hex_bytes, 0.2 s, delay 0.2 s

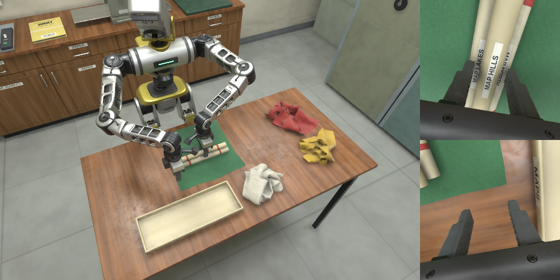R -138 943 616, 0 100 0, 42 0 -91, 45. L -26 1001 782, 0 100 0, -42 0 91, 40. Base. Camera 1845, 0 76 65, 100 -1 0

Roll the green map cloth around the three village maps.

8008008008008008009637FD802754800800800A20800800800
